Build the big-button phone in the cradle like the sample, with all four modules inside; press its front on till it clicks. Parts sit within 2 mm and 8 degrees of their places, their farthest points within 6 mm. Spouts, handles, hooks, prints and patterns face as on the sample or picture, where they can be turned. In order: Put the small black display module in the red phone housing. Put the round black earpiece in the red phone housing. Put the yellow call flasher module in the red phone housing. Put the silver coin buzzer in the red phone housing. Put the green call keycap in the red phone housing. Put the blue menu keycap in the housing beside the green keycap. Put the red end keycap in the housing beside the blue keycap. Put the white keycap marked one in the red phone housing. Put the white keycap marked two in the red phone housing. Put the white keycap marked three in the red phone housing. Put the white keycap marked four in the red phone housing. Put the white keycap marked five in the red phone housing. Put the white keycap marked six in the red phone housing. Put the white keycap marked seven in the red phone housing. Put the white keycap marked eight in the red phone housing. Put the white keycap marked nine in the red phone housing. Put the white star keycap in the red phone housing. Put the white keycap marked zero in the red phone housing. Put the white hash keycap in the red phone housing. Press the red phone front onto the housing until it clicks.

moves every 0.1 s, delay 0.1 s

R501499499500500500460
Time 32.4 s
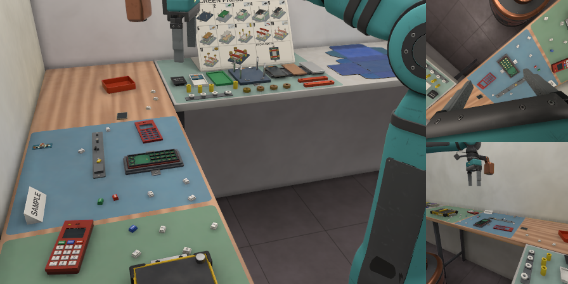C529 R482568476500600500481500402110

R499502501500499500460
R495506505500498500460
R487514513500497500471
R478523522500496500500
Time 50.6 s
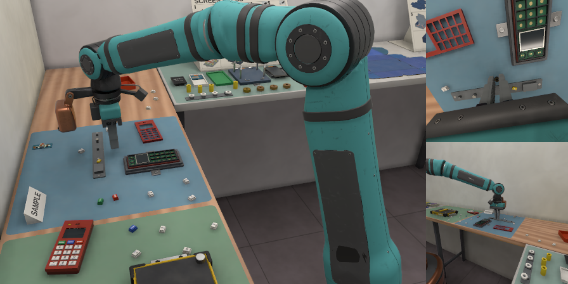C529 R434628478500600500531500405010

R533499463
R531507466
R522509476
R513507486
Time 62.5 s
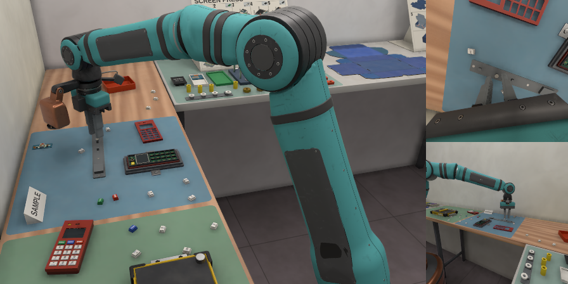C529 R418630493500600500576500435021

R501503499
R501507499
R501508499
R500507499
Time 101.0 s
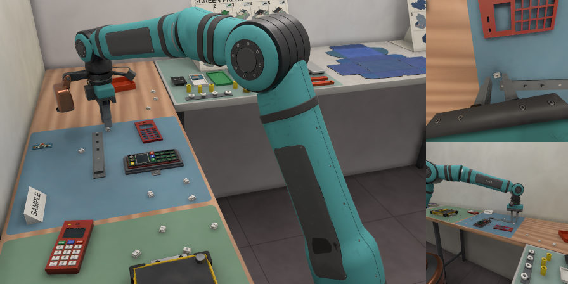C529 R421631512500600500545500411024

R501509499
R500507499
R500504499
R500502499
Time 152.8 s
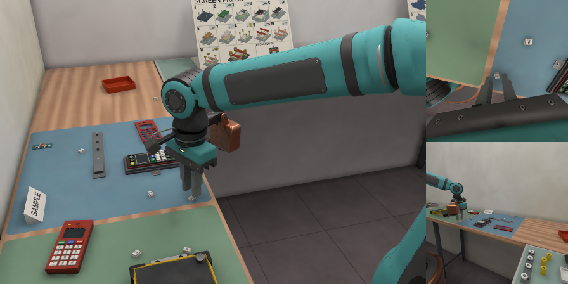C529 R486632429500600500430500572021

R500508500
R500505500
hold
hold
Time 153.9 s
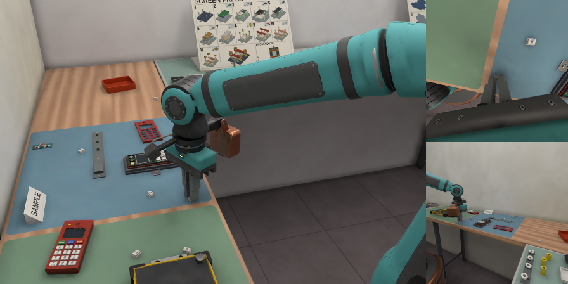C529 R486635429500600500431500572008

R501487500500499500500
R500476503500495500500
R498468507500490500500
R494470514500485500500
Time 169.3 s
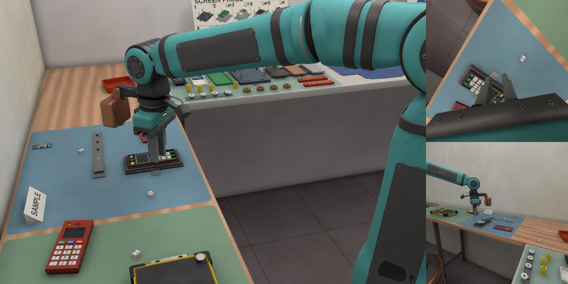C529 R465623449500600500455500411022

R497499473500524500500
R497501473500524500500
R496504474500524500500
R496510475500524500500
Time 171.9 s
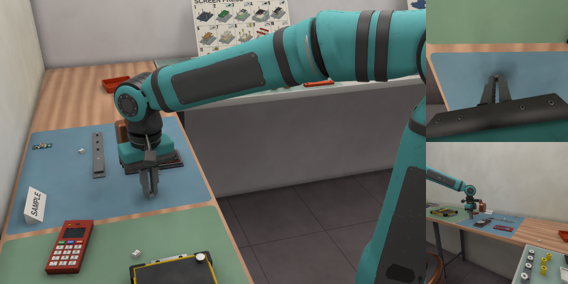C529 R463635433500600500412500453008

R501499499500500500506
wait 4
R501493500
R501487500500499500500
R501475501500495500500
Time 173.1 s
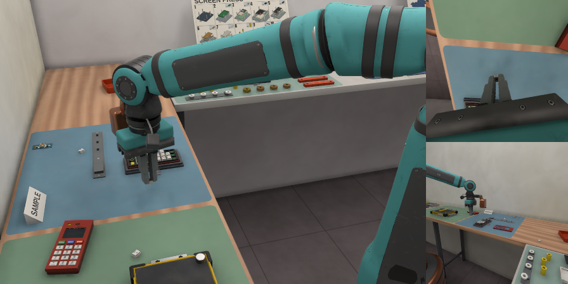C529 R463625434500600500417500444008

R502494511500477500500
R502498511500477500500
R502498511500477500500
R503499512500477500500
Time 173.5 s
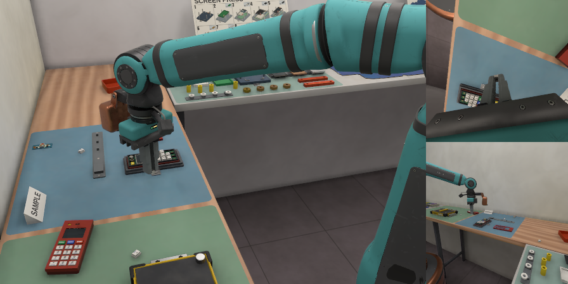C529 R463622438500600500439500421008

R503499512500477500500
R502499512500476500500
R502499512501476500500
R502499512500477500500
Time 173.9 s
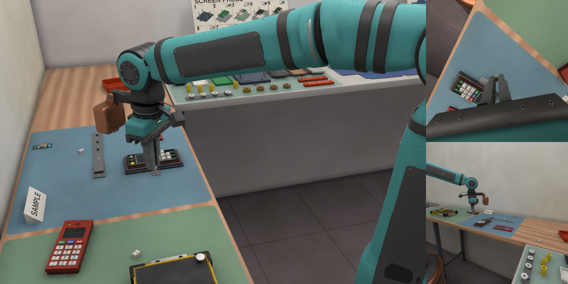C529 R464622442500600500461500408008

R502499511500477500500
R502499511500477500500
R502499511500477500500
R503499512500477501500
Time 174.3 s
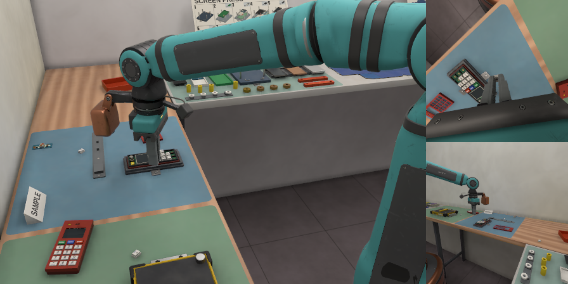C529 R464622446500600500489500401008

R503499512500477501500
R503498511500477500500
R502498511500476500500
R502499511500476500500
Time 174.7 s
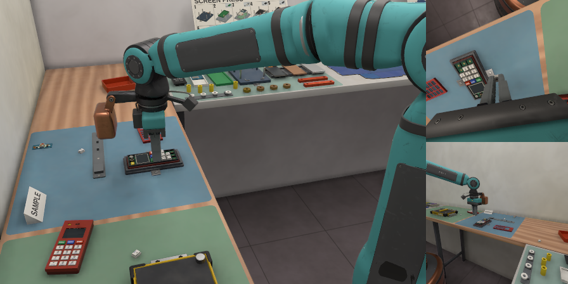C529 R465622451500600500517500402008

R502499512500477500500
R502499512500477500500
R502499512500477500500
R502499511500477500500
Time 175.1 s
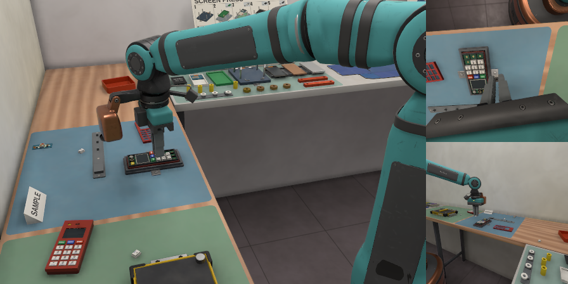C529 R466622455500600500545500411008

R503499511501477500500
R503499511501477500500
R502499511500476500500
R502498511500476500500
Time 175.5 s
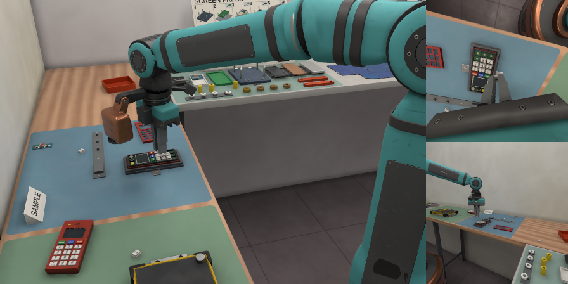C529 R466622460500600500571500430008

R502498512500477500500
R502498512500477500500
R502499511500477500500
R502500511500477500500
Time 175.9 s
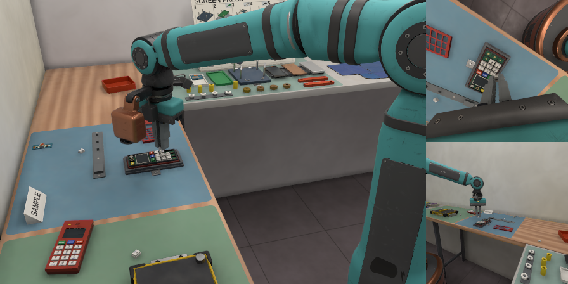C529 R467622464500600500588500453008

R503499511500477500500
R503499511500477500500
R502499511501477500500
R502501511501477500500
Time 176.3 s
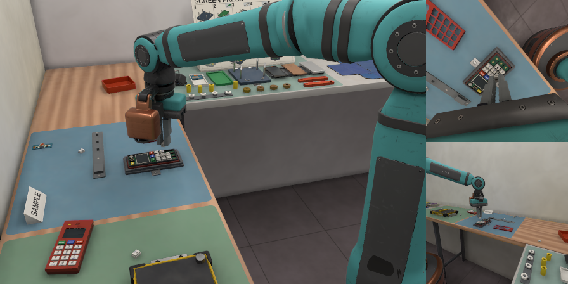C529 R468622468500600499598500480008

R502504511501477500500
R502509510500476500500
R502513508500477500500
R501513506500481500500
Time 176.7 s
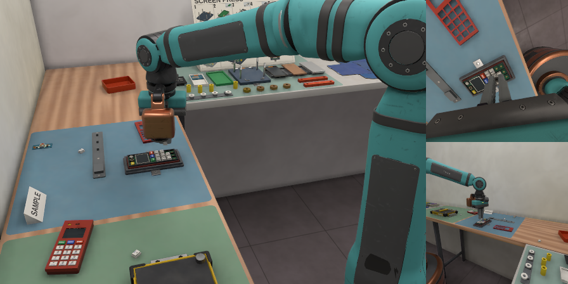C529 R468625472500600500600500509008

R501510503500486500500
R501505500500491500500
R501501499
hold
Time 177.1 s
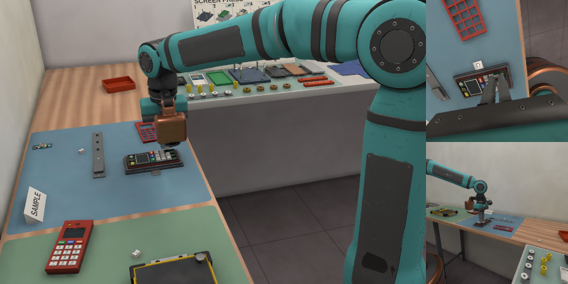C529 R468628474500600500597500526008

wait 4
R501498498
hold
hold
hold
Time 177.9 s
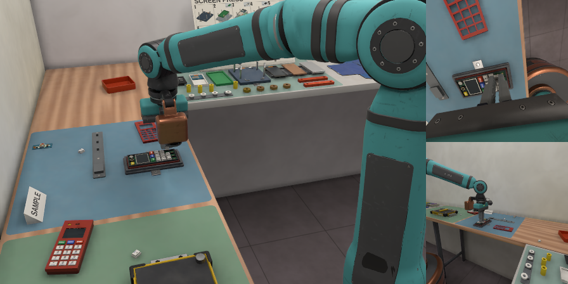C529 R468628474500600500597500526008

R501502499
R501504499
R501506499
R500504499
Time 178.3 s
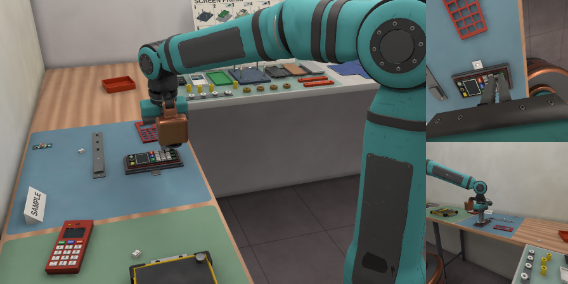C529 R468629474500600500597500526008

R500503499
hold
R501500500
hold
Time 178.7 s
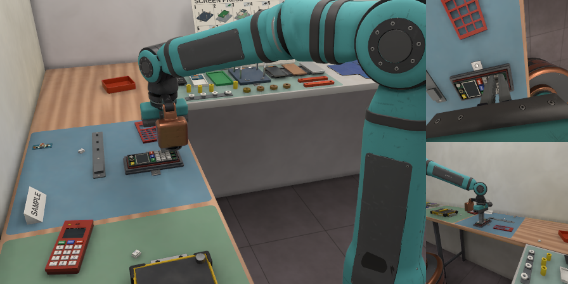C529 R468631474500600500597500526008

hold
hold
R500499499500500500510
R500499499500500500507
hold
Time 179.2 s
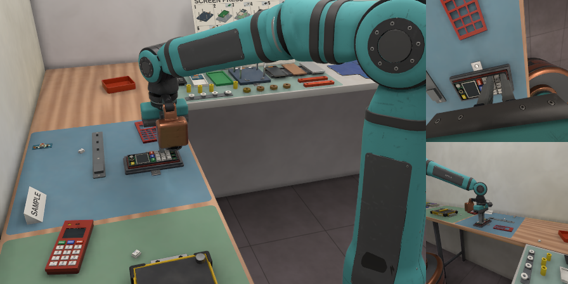C529 R468631474500600500597500526016

hold
R501498499
R501495499
R501490498500501500506
R501482492501503500500
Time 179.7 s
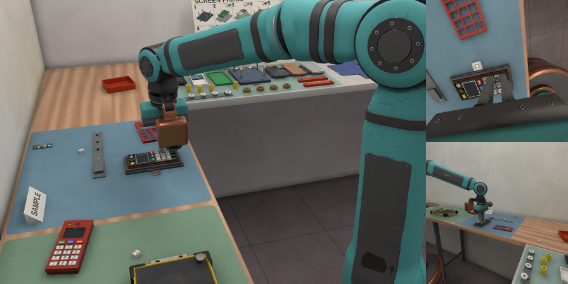C529 R468630474500600500597500526021

R500476484501507500500
R499477469500511500500
R498482456500513500500
R497490445500514500500
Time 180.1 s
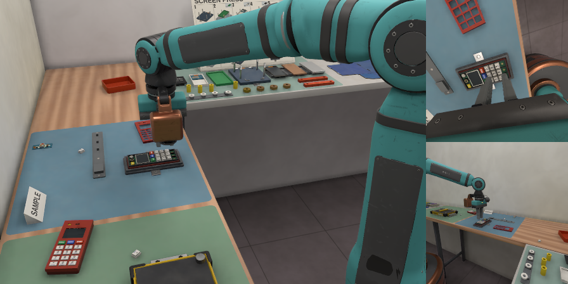C529 R467623465500600500599500515021

R497495440500515500500
R497498439500515500500
R497499438499515500500
R497498438499515501500
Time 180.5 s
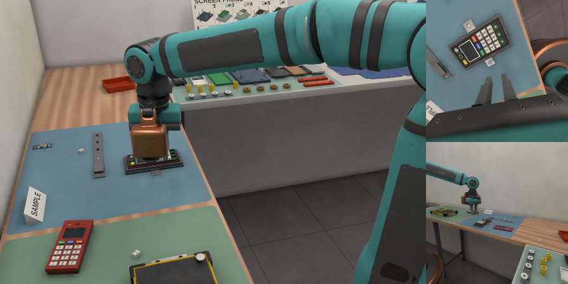C529 R466622444501600501600499497021

R497499438499515501500
R497499437500515501500
R497499437500515500500
R497499438499515500500
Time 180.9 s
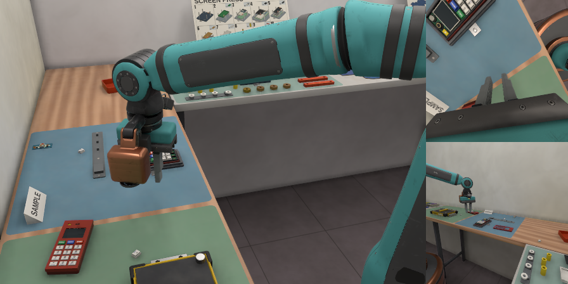C529 R465622425500600501598500480021

R497500438499515500500
R497503438499515501500
R497508439499515501500
R497517444499515501500
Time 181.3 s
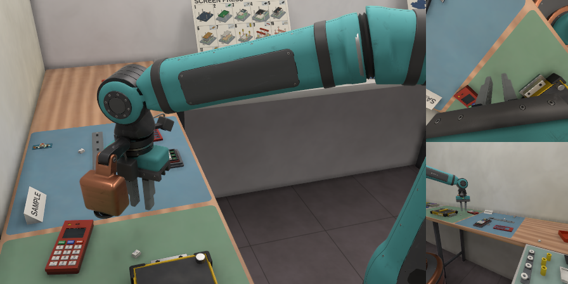C529 R463623400500600501592500460021

R497522453499515500500
R498521467499513500500
R500516481499510500500
R501509492
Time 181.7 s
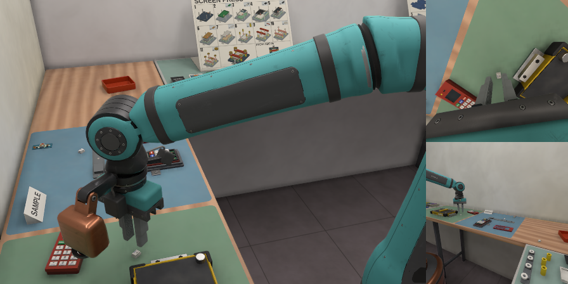C529 R462630387500600500584500446021

R501504497
hold
hold
hold
hold
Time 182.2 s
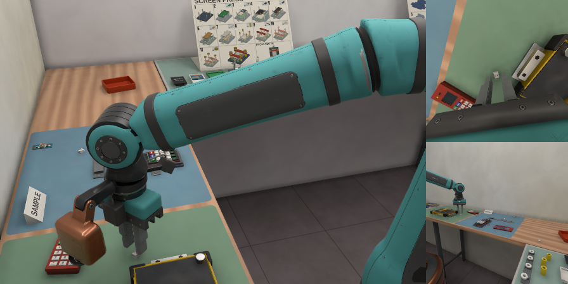C529 R462631387500600500583500444021

hold
R501499501
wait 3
R501504501
R501508501
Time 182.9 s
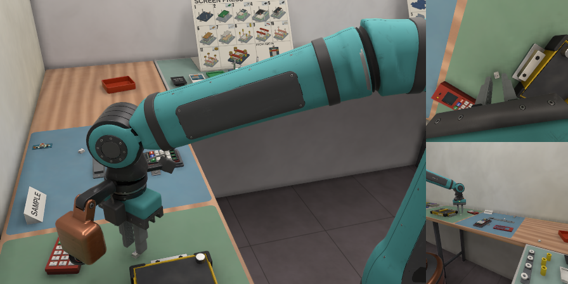C529 R462631387500600500583500444021

R500510501
R500507500
R501505500
hold
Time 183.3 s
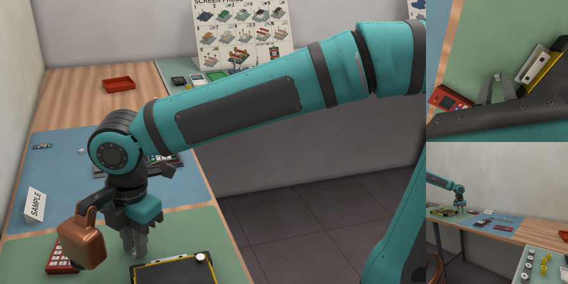C529 R462634387500600500583500444021

R501501500
hold
R501499500500501500486
R501499500
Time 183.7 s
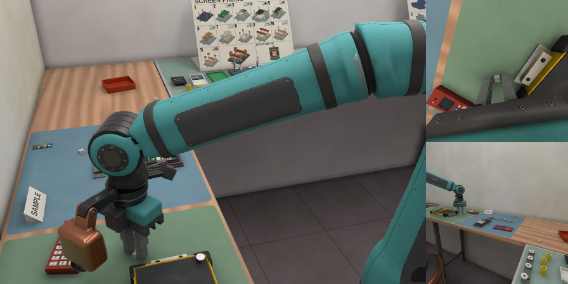C529 R462635387500600500583500444009

hold
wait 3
R501493500
R501486500
R501474503500505500500
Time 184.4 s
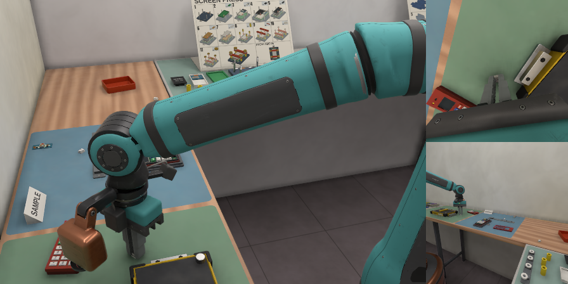C529 R462634387500600500583500444008

R502466507500511500500
R503467514500517500500
R504475521500520500500
R504486526500522500500
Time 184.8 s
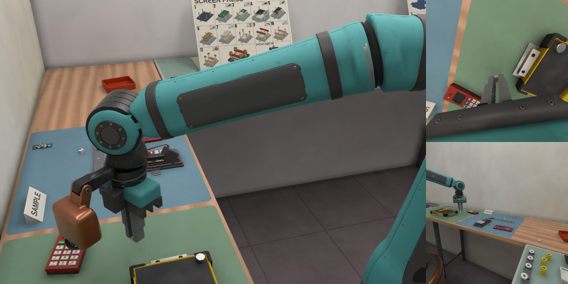C529 R463624390500600500574500433008

R504494529501523500500
R505498529501523500500
R505499530501523500500
R505499530500523500500
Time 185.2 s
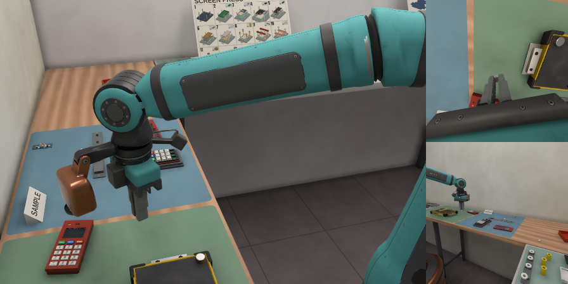C529 R464622399500600500555500417008

R505499530500523500500
R505499529501522500500
R505499529501522500500
R505499530501522500500
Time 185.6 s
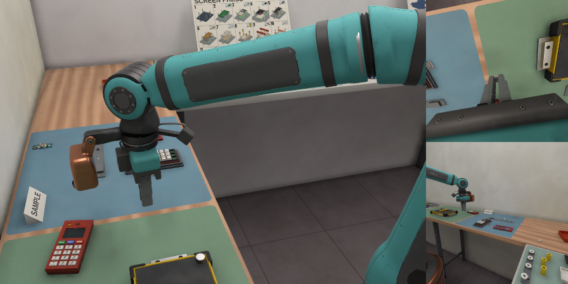C529 R465622411500600500527499404008

R505499530501523500500
R505499530501523500500
R505499530500523500500
R505499530500523500500
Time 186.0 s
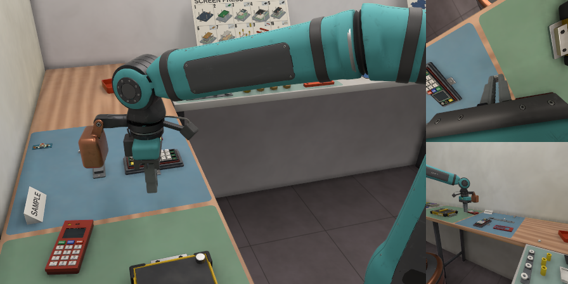C529 R467622420500600500502500400008

R505499529501522500500
R505499529501522500500
R505499529501522500500
R505499530500523500500
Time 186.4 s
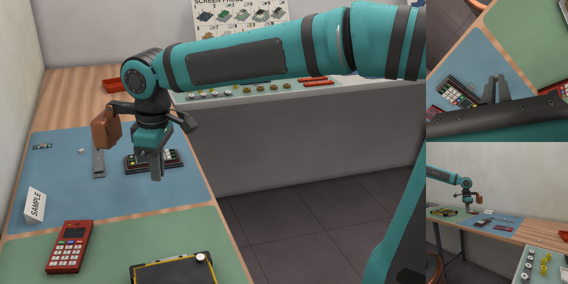C529 R468622431500600500475500403008

R505499530501523500500
R505499530501523500500
R505498529501522500500
R505498529500522500500
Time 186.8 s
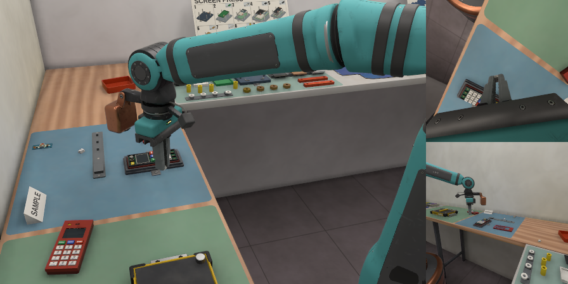C529 R470622443500600500445500416008

R505499529500523500500
R505500529500523500500
R505499529501523500500
R505501530501522500500
